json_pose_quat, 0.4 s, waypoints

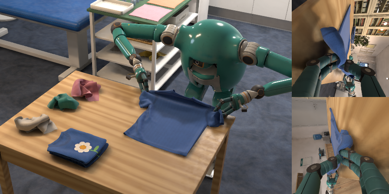R 501 -180 822, 68 67 -29, -22 -18 -96, 0, tips 0 -2 141, 12 6 145, -12 8 146. L 501 202 823, 69 -66 -30, 22 -20 95, 0, tips 0 4 142, 12 -7 145, -12 -7 145. Base. Camera 2141 620 1978, -75 -37 -55, -46 89 2
{"right": {"position": [0.501, -0.180, 0.822], "rotation": [0.554, -0.736, 0.319, -0.222], "gripper": 0.000, "thumb": [0.000, -0.002, 0.141], "index": [0.012, 0.006, 0.145], "middle": [-0.012, 0.008, 0.146]}, "left": {"position": [0.501, 0.202, 0.823], "rotation": [0.546, 0.740, 0.317, 0.232], "gripper": 0.000, "thumb": [0.000, 0.004, 0.142], "index": [0.012, -0.007, 0.145], "middle": [-0.012, -0.007, 0.145]}, "base": [0.000, 0.000, 0.000]}

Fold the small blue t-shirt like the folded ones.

{"right": {"position": [0.500, -0.182, 0.825], "rotation": [0.586, -0.716, 0.298, -0.233], "thumb": [0.000, 0.017, 0.129], "index": [0.012, -0.011, 0.135], "middle": [-0.012, -0.012, 0.135]}, "left": {"position": [0.499, 0.202, 0.826], "rotation": [0.579, 0.719, 0.299, 0.243], "thumb": [0.000, -0.015, 0.130], "index": [0.012, 0.010, 0.135], "middle": [-0.012, 0.011, 0.136]}}
